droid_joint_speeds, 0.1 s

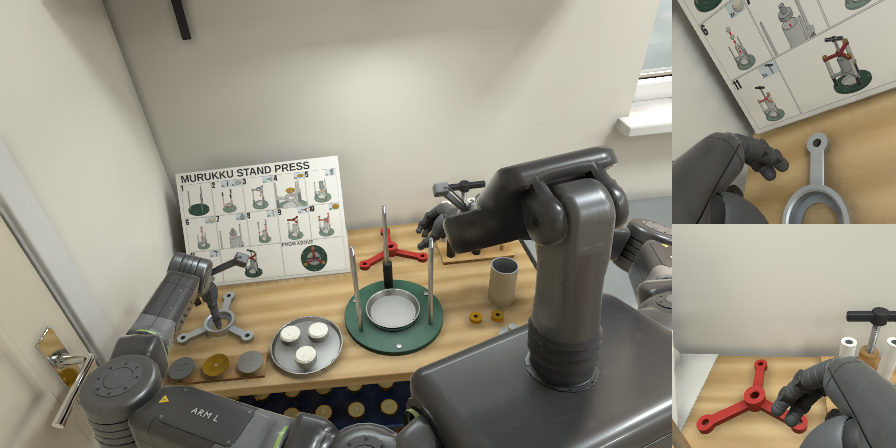R joints 71 46 -59 120 35 -81 109, 562 -133 143, 34 52 -78, 84 -54 1, 36, tips 15 22 124, 24 73 126, 7 72 125, -10 40 66, -21 39 60. L joints 99 51 -99 74 72 -51 36, 661 360 57, 0 0 -100, -100 -8 1, 86, tips 15 4 125, 24 -97 126, 6 -98 126, -10 -40 66, -21 -39 59. Torso joints 199. Base. Camera -173 287 794, 78 -23 -58, -36 -93 -11

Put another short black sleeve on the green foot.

[-0.03, 0.45, 0.01, 0.15, -0.11, -0.20, 0.50, 0.63, 0.000, 0.000, 0.000, 0.000, 0.000, 0.000, 0.000, 0.000, 0.000, 0.000, 0.000, 0.000, 0.000, 0.000, 0.000, -0.01, -0.01, 0.00, -0.01, 0.00, 0.01, -0.01, 0.11, 0.000, 0.000, 0.000, 0.000, 0.000, 0.000, 0.000, 0.000, 0.000, 0.000, 0.000, 0.000, 0.000, 0.000, 0.000, 0.003, 0.000, 0.000, 0.00]
